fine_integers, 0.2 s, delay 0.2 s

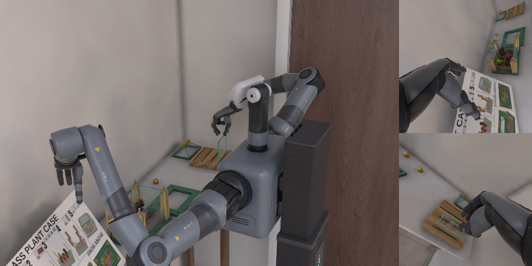R 435 -531 155, 3 1 -100, 99 11 3, 16, tips 17 30 124, 25 63 125, 6 63 124, -13 40 66. L 450 399 333, 1 -1 -100, -76 64 -1, 96, tips 17 13 122, 29 -106 123, 6 -107 125, -18 -107 121. Camera -452 1289 1015, 44 -81 -39, -88 -47 -3
43512,-53095,15454,20824,23340,498,1620,1666,3033,12365,2496,6299,12459,560,6305,12437,-1313,4047,6629,44977,39922,33292,-13226,28449,-136,9600,1694,1268,12195,2906,-10600,12348,560,-10692,12459,-1799,-10700,12100

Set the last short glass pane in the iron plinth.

43219,-53054,13046,20789,23303,323,1616,1675,3025,12353,2510,6332,12436,560,6315,12432,-1331,4045,6639,44978,39942,33289,-13227,28450,-138,9600,1695,1267,12196,2906,-10599,12348,560,-10692,12459,-1799,-10699,12100
